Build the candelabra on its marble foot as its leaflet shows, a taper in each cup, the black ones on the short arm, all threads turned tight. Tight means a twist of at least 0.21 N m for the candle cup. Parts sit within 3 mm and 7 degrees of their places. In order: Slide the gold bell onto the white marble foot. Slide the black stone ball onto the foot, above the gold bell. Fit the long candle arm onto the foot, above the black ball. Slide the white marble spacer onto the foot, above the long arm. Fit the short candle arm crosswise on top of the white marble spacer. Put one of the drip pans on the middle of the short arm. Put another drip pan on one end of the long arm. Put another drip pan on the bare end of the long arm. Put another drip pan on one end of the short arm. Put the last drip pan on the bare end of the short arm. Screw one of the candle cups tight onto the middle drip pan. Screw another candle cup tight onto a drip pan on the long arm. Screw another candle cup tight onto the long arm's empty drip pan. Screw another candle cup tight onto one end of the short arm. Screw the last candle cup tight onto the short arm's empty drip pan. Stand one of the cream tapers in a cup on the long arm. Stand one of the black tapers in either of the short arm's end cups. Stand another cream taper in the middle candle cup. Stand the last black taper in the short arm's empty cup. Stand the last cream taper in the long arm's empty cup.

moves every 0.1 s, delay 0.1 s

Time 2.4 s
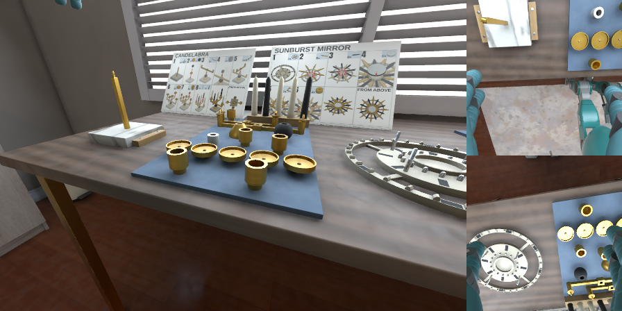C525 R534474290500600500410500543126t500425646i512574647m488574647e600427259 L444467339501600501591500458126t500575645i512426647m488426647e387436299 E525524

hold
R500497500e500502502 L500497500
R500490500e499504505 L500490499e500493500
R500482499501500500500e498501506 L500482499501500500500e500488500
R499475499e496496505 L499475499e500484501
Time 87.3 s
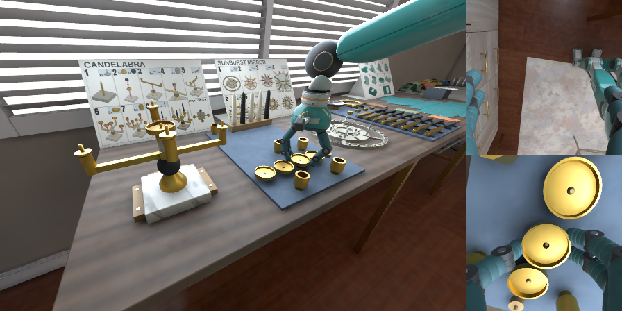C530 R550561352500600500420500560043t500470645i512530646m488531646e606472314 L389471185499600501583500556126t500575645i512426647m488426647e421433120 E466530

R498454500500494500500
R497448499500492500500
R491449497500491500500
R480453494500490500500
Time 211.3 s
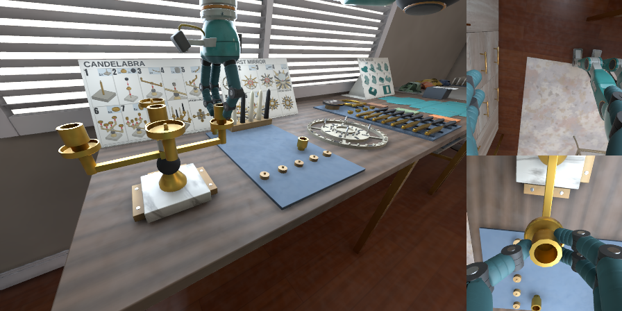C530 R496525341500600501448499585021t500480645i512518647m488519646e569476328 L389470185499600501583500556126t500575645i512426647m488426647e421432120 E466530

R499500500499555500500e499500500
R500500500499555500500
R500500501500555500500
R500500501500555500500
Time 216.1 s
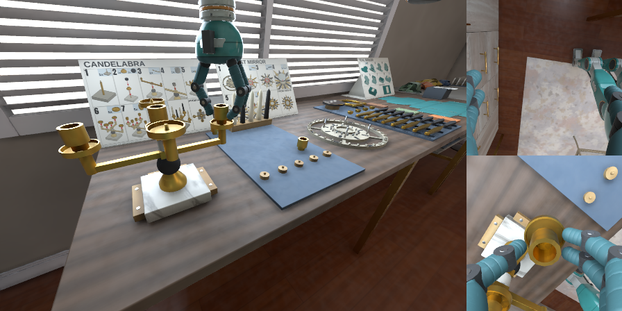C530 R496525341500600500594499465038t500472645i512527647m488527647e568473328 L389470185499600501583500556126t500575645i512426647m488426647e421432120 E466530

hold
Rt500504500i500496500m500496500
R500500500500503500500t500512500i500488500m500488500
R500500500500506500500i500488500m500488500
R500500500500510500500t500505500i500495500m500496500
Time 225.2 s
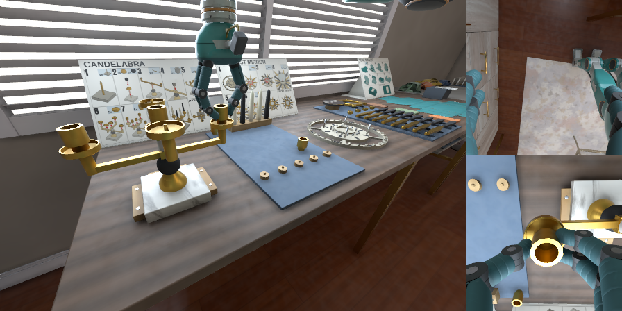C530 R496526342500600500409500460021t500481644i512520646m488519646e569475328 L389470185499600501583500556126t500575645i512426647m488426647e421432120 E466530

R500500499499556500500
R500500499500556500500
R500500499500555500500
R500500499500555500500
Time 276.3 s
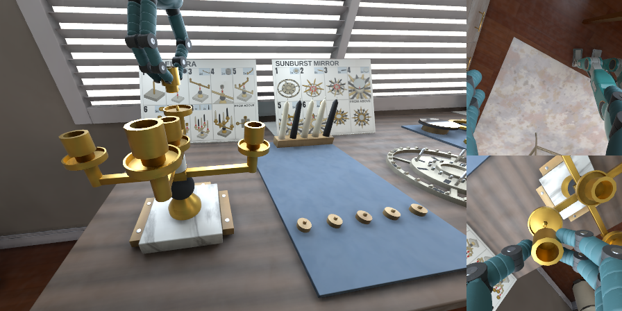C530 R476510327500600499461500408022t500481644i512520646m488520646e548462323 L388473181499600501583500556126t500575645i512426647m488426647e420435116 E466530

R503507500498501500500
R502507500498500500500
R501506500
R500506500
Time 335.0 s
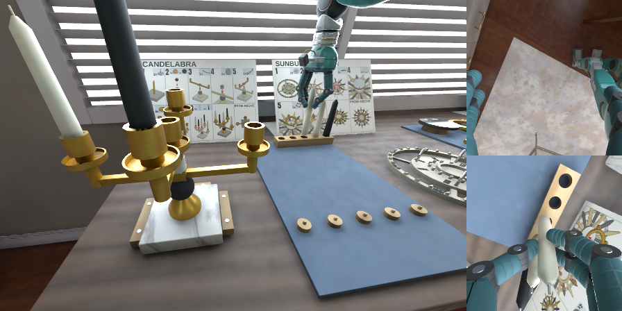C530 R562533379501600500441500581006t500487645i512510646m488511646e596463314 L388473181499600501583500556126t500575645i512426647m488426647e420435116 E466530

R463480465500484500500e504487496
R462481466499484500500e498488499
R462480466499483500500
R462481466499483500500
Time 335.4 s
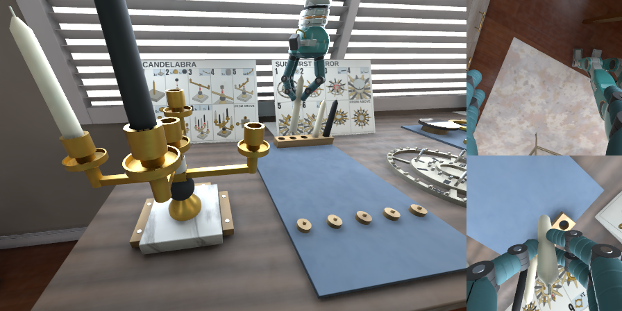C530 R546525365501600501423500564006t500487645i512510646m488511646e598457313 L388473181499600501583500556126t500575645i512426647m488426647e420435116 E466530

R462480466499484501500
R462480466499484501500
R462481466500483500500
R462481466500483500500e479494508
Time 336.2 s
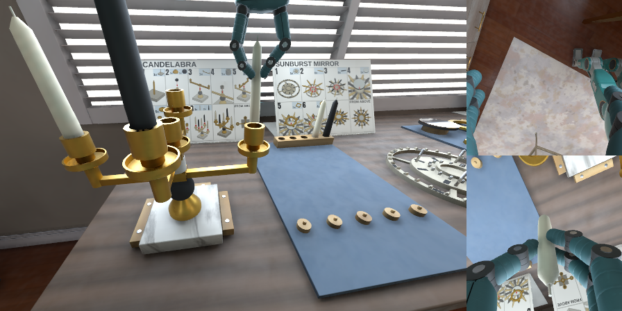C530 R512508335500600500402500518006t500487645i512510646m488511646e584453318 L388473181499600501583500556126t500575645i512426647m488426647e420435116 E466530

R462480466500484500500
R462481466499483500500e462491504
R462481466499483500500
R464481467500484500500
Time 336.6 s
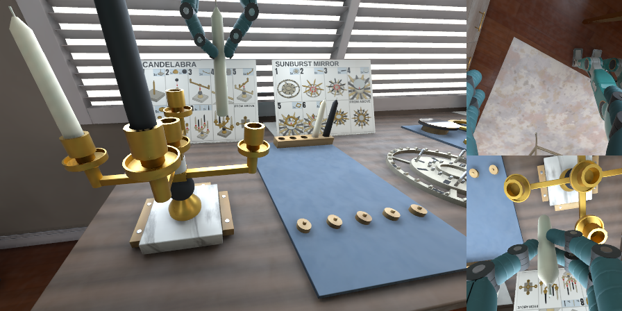C530 R495499320501600500400501493006t500487645i512510646m488511646e569450321 L388473181499600501583500556126t500575645i512426647m488426647e420435116 E466530

R467484470500486500500
R474487478500489501500
R484492486500493501500
R493496493
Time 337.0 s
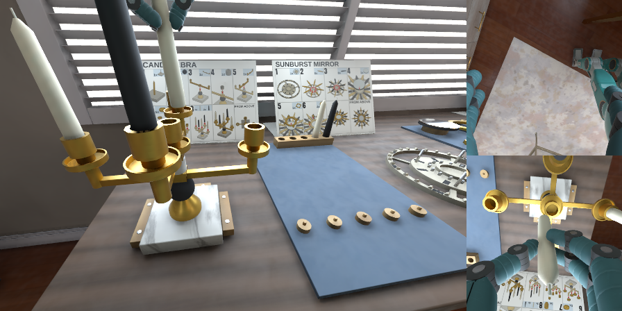C530 R481493308501600500404501472006t500487645i512510646m488511646e553447320 L388473181499600501583500556126t500575645i512426647m488426647e420435116 E466530

R498499498499499500500
R500500500
R500500500500500500500
R500500500
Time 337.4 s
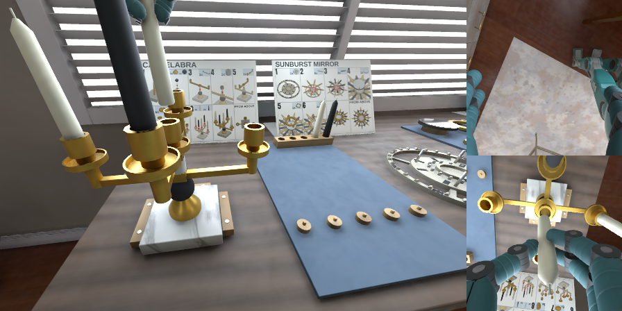C530 R479492306500600499405500470006t500487645i512510646m488511646e550447320 L388473181499600501583500556126t500575645i512426647m488426647e420435116 E466530

R501502499500500501500
R501504498
R501505498499500501500
R501505497499500501500
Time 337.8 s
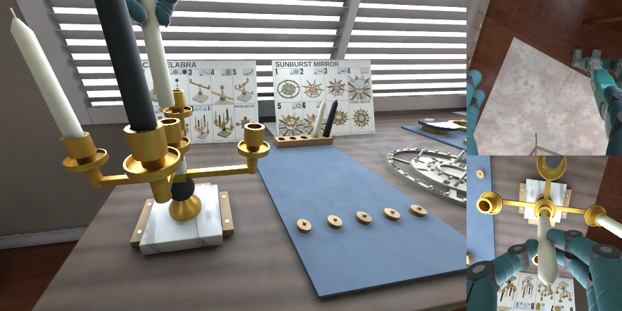C530 R479492306499600500405499470006t500487645i512510646m488511646e551448320 L388473181499600501583500556126t500575645i512426647m488426647e420435116 E466530

R501505498
R501505499500500501500
R501507500
R500508500
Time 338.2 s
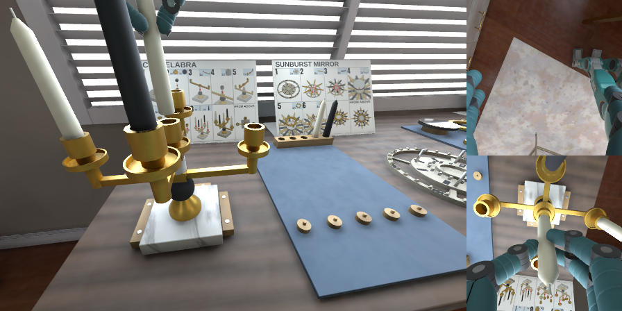C530 R480495305498600499405498469006t500487645i512510646m488511646e552449321 L388473181499600501583500556126t500575645i512426647m488426647e420435116 E466530

R500508500
R500508500
R500510500
R500512500e501502501
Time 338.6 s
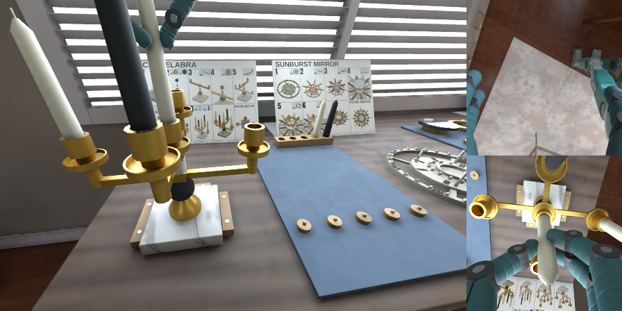C530 R480498305498600499405498470006t500487645i512510646m488511646e553451321 L388473181499600501583500556126t500575645i512426647m488426647e420435116 E466530

R500512500
R500510500i500489496
hold
R500502500
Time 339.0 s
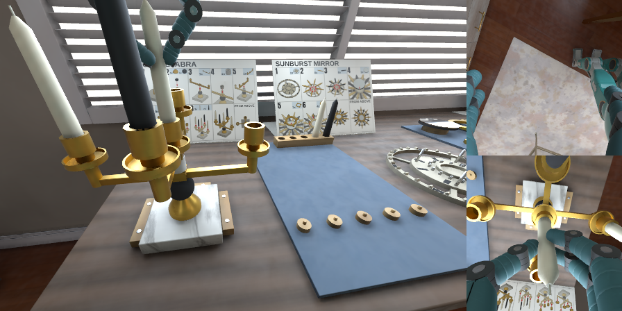C530 R480503305498600499405498470006t500487645i512510646m488511646e553452322 L388473181499600501583500556126t500575645i512426647m488426647e420435116 E466530

hold
hold
R500500500
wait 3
Rt500509496i500493497m500492497
R500501500t500501500i500499500m500499500
R500502500t500499500i500501500m500501500
Rt500498500i500503500m500503500
Rt500497500i500504500m500504500
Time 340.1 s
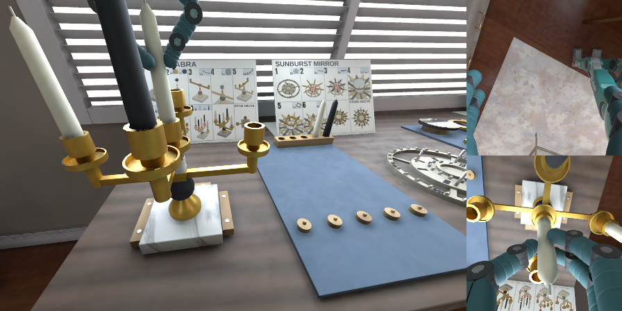C530 R480503305498600499405497469008t500486645i512511646m488512647e553452322 L388473181499600501583500556126t500575645i512426647m488426647e420435116 E466530

Rt500494500i500508500m500508500
Rt500492500i500510500m500509500
Rt500495500i500507500m500506500
Ri500503500
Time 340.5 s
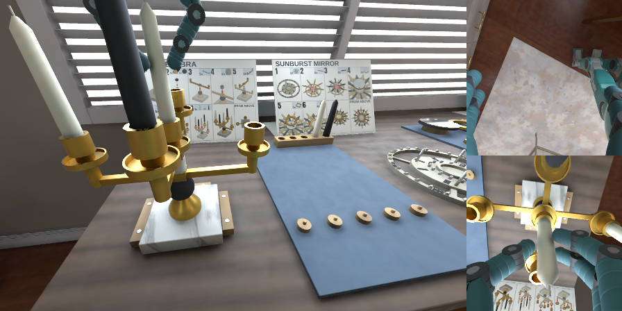C530 R480503305498600499405498469021t500480645i512518646m488518646e553452322 L388473181499600501583500556126t500575645i512426647m488426647e420435116 E466530

hold
R500499500
R500497500
R500494500
R500489500
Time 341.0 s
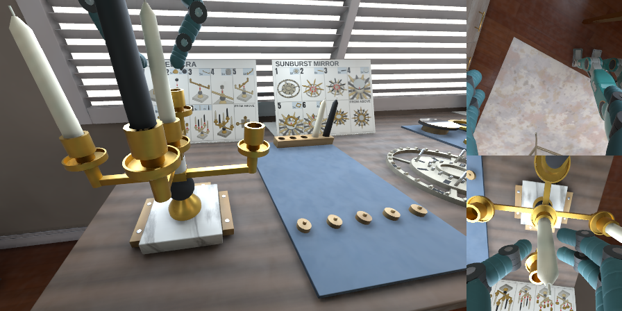C530 R480503305498600499405498469026t500478645i512522646m488521647e553452322 L388473181499600501583500556126t500575645i512426647m488426647e420435116 E466530

R500482500
R500475500
R500471500
R500469500
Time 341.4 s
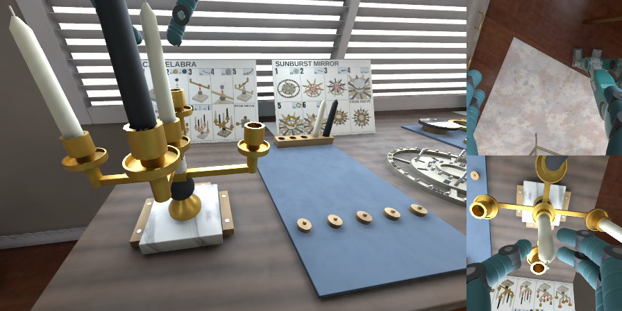C530 R480495305498600499405497469026t500478645i512522646m488521647e553449321 L388473181499600501583500556126t500575645i512426647m488426647e420435116 E466530

R504473504500503500500
R515485511500508499500
R526496520500513499500
R535506527500516500500e539501500
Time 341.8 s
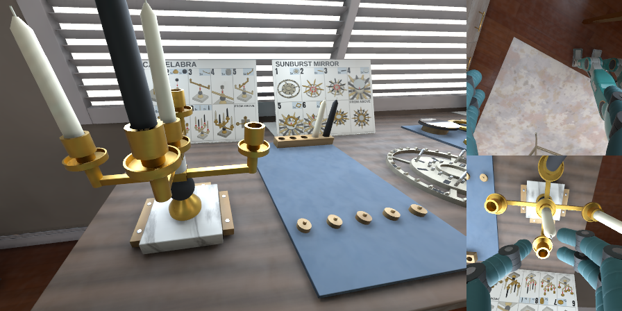C530 R483485307498600499403498475026t500478645i512522646m488521647e555444320 L388473181499600501583500556126t500575645i512426647m488426647e420435116 E466530

R540513531500517500500e545503498
R542516532500517500500
R541515532500516499500
R541515532500516499500
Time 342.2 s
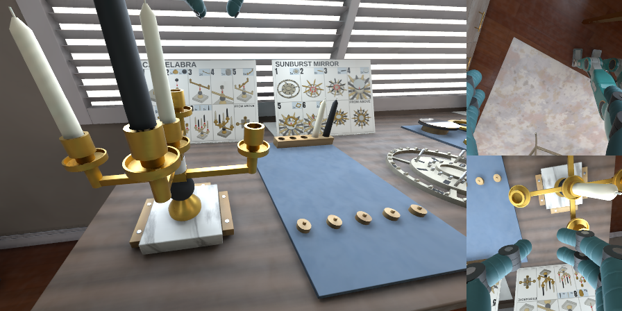C530 R499489319498600499400498499026t500478645i512522646m488521647e573446319 L388473181499600501583500556126t500575645i512426647m488426647e420435116 E466530

R541515532500516500500
R541515532500517500500
R541514532500517499500
R541514532500516499500
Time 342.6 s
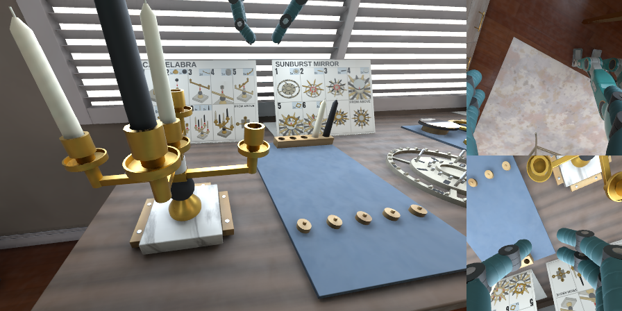C530 R517496333498600499403498524026t500478645i512522646m488521647e589449315 L388473181499600501583500556126t500575645i512426647m488426647e420435116 E466530

R541515532500516500500e524501488
R541515532500517500500e521499488
R541515532500517499500
R541514532501516499500
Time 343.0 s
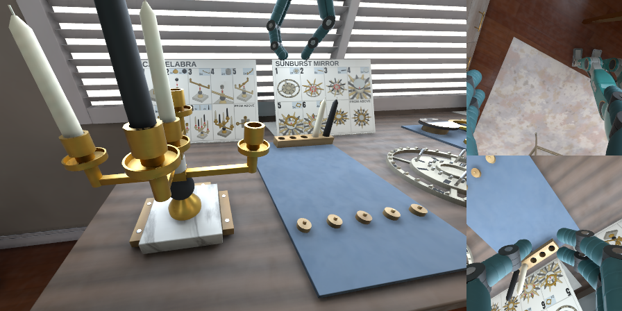C530 R535502347499600499412499547026t500478645i512522646m488521647e600449310 L388473181499600501583500556126t500575645i512426647m488426647e420435116 E466530

R541515531501516499500
R541515532500517500500
R540515532500516500500
R541515532500516499500
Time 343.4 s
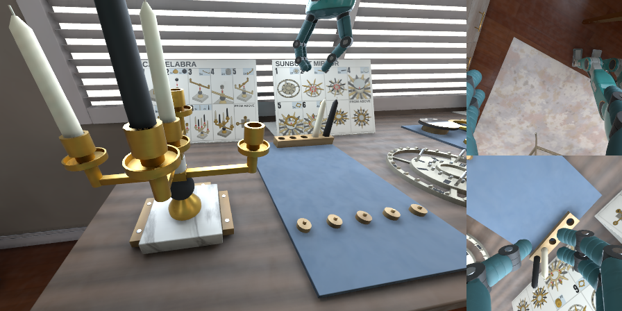C530 R554508361499600499427500568026t500478645i512522646m488521647e605451307 L388473181499600501583500556126t500575645i512426647m488426647e420435116 E466530

R541515532501516499500
R541515532501517499500
R540517531500517499500e492508506
R536520528500516500500e489510509
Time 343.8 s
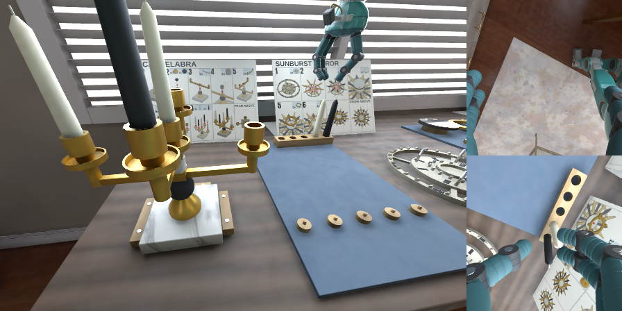C530 R572515375500600499446500584026t500478645i512522646m488521647e605454308 L388473181499600501583500556126t500575645i512426647m488426647e420435116 E466530

R528521523501514500500e489511509
R518520514501510499500
R508514507501506499500
R502507502
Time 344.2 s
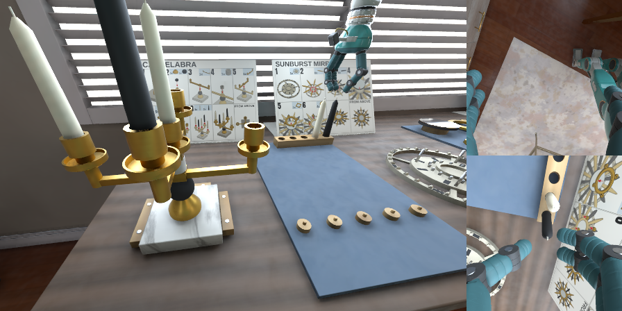C530 R585524384500600499464501593026t500478645i512522646m488521647e600459312 L388473181499600501583500556126t500575645i512426647m488426647e420435116 E466530

hold
hold
hold
R500506500
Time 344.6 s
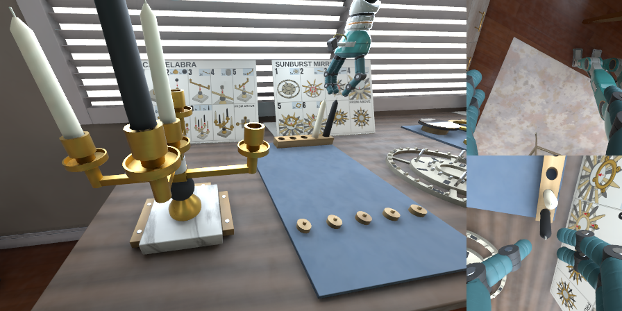C530 R585526385500600500466500594026t500478645i512522646m488521647e600460312 L388473181499600501583500556126t500575645i512426647m488426647e420435116 E466530

R500513499
R500522499
R499528499500500501500
R500530499
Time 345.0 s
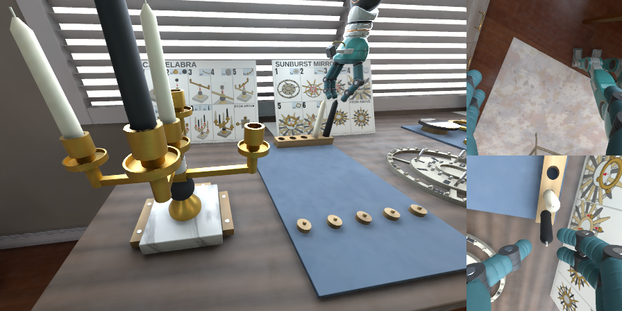C530 R585531385500600500466500594026t500478645i512522646m488521647e600462312 L388473181499600501583500556126t500575645i512426647m488426647e420435116 E466530

R500526500
R500520500
R500515500
R500508500
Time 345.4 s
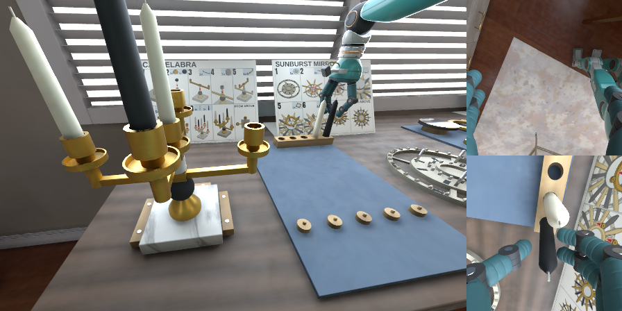C530 R585542384500600500466500594026t500478645i512522646m488521647e599467313 L388473181499600501583500556126t500575645i512426647m488426647e420435116 E466530

hold
hold
hold
Rt500504500i500495500m500495500
hold
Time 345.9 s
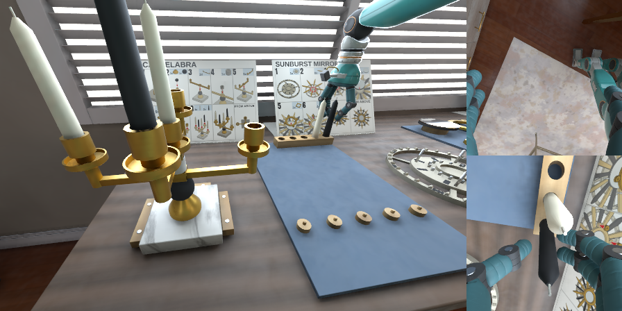C530 R585544384500600500466500594026t500478645i512521646m488521647e599468313 L388473181499600501583500556126t500575645i512426647m488426647e420435116 E466530

Rm500495500
Rt500504500i500495500m500495500
Ri500496500m500495500
Rt500504500i500495500m500495500
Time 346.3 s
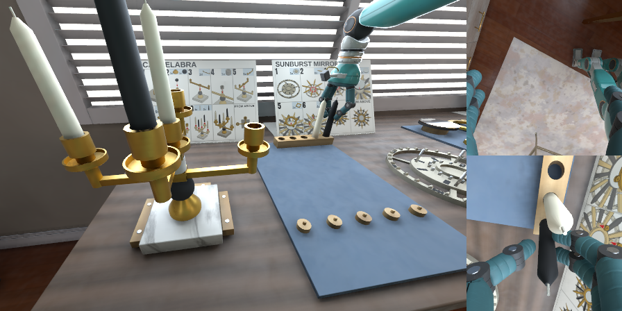C530 R585544384500600500466500594015t500483645i512516646m488515647e599468313 L388473181499600501583500556126t500575645i512426647m488426647e420435116 E466530

Rt500504500i500495500m500495500
Rt500499500i500495500m500499500
Ri500495500
Rt500503499i500499499m500497499
